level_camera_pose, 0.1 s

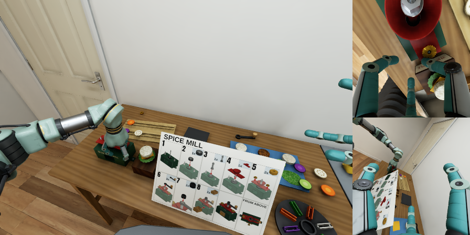R 313 206 228, -86 7 50, 50 -10 86, 142, tips 0 -82 147, 71 41 147, -71 41 147. L -254 552 426, -9 99 4, 30 -1 96, 58, tips 0 33 145, 34 -19 147, -33 -20 146. Base. Camera 668, 0 63 77, 100 0 0
R578551307414507550550490586142t500500500i500500500m500500500 L437638357491599504530499596058t500500500i500500500m500500500 B500500500

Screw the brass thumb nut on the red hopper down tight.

R578552307 L434638356490599503528500596058t500501501
